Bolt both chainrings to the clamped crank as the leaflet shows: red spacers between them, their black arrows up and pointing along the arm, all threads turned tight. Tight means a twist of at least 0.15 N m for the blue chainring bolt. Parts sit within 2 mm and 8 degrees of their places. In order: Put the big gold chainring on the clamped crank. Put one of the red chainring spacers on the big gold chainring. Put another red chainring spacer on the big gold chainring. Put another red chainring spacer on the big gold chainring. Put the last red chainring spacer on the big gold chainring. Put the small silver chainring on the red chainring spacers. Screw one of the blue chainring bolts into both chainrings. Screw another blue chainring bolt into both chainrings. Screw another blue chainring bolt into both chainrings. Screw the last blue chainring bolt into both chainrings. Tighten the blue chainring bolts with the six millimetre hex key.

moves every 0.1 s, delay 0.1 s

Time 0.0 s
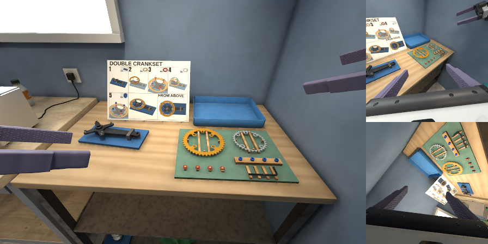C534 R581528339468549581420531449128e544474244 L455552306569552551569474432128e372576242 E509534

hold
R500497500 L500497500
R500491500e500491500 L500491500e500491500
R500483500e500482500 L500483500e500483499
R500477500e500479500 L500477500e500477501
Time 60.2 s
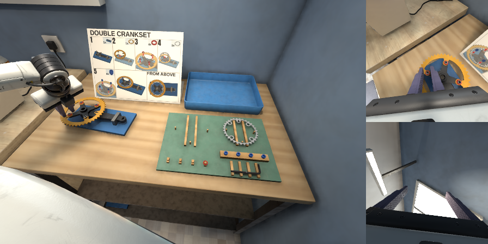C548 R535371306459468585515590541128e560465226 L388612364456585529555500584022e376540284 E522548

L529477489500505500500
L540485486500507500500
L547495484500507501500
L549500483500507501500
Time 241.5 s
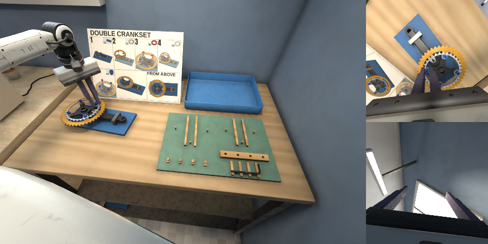C548 R535371306459468585515590541128e560465226 L412614377500600500424500435012e390543305 E522548

L501500501501550500510
L502500501500531500500
L502500500500511500500
L500500500
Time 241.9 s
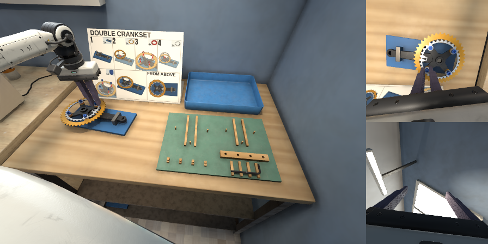C548 R535371306459468585515590541128e560465226 L412614377500600500400500493014e390542305 E522548

hold
hold
hold
hold
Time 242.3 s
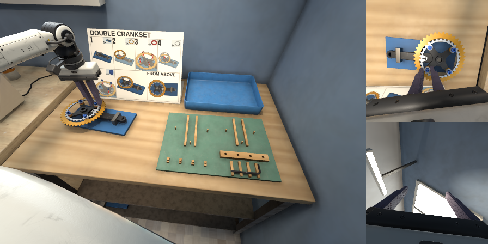C548 R535371306459468585515590541128e560465226 L412614377500600500400500498022e390542305 E522548

L500490500
L503480498
L514475494
L527476489500501500500
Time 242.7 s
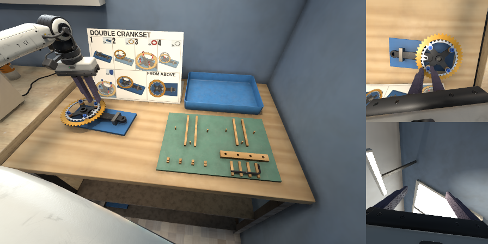C548 R535371306459468585515590541128e560465226 L413609377500600500400500497022e390541305 E522548

L538485484
L544495481499501500500
L547500480
L547501479e508498507
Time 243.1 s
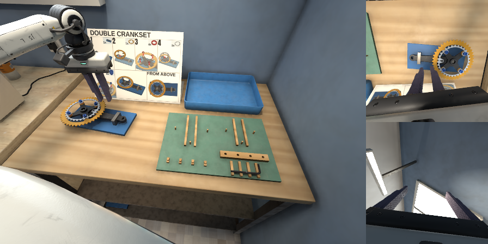C548 R535371306459468585515590541128e560465226 L428602370500600501400500499022e390540305 E522548

L547501479500501499500
L547499480500502499497
L547500480
L547500480
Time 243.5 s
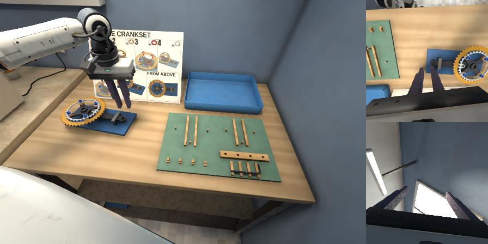C548 R535371306459468585515590541128e560465226 L452602360500600501400500501022e394540309 E522548

L546500480499501500500
L546500480
L547500480500501499500e526497516
L547500480500501499500
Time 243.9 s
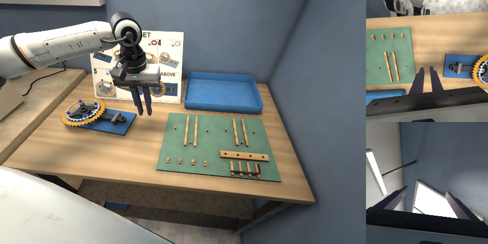C548 R535371306459468585515590541128e560465226 L472603351499600500400499502019e404541316 E522548

L547499480500501499500
L547500479
L547500479500501500500
L547500480
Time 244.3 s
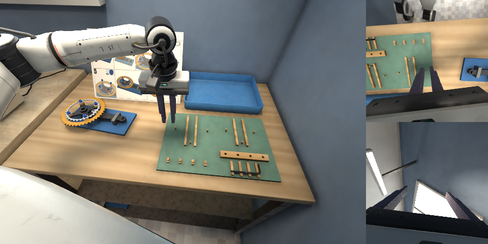C548 R535371306459468585515590541128e560465226 L493602341500600501400500503019e419540323 E522548

L547500481500501499500
L546500480500502499497
L546500480
L547500480500501499500
